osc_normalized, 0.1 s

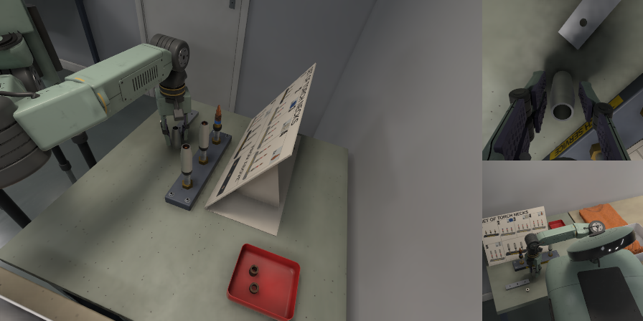R 513 221 45, -1 0 -100, 64 77 0, 38. Base. Camera 899 -192 526, -26 65 -71, 86 49 14

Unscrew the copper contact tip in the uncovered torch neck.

[0.004, 0.005, 0.109, 0.000, 0.000, 0.000, 0.36, 0.000, 0.000, 0.000]
